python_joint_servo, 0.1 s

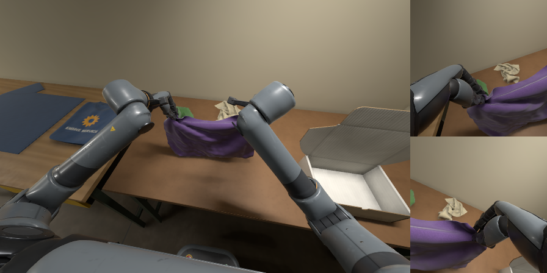R joints 32 21 -33 123 0 -104 60, 562 -92 257, 20 7 -98, 95 -26 17, 0, tips 16 34 124, 24 51 124, 6 50 126, -13 48 121. L joints 13 51 -14 135 34 -77 60, 546 196 251, 19 -31 -93, -98 -13 -15, 0, tips 15 -37 125, 24 -51 125, 6 -51 126, -13 -48 121. Torso joints 713. Base. Head 9 49. Camera 127 12 625, 65 10 -75, 15 -99 0
right.servo_j([0.551, 0.366, -0.569, 2.140, -0.002, -1.820, 1.041])
right.gripper.move(0.000)
right.move_thumb(0.016, 0.034, 0.124)
right.move_index(0.024, 0.051, 0.124)
right.move_middle(0.006, 0.050, 0.126)
right.move_ring(-0.013, 0.048, 0.121)
left.servo_j([0.232, 0.891, -0.237, 2.357, 0.593, -1.339, 1.053])
left.gripper.move(0.000)
left.move_thumb(0.015, -0.037, 0.125)
left.move_index(0.024, -0.051, 0.125)
left.move_middle(0.006, -0.051, 0.126)
left.move_ring(-0.013, -0.048, 0.121)
torso.move(0.713)
base.move(0.000, 0.000, 0.000)
head.move(0.151, 0.852)

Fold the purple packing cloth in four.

right.servo_j([0.610, 0.368, -0.514, 2.120, 0.022, -1.828, 1.014])
right.move_thumb(0.018, 0.053, 0.117)
right.move_index(0.023, 0.043, 0.121)
right.move_middle(0.006, 0.043, 0.122)
right.move_ring(-0.013, 0.047, 0.121)
left.servo_j([0.343, 0.871, -0.241, 2.305, 0.614, -1.365, 1.077])
left.move_thumb(0.019, -0.062, 0.115)
left.move_index(0.023, -0.038, 0.120)
left.move_middle(0.006, -0.043, 0.122)
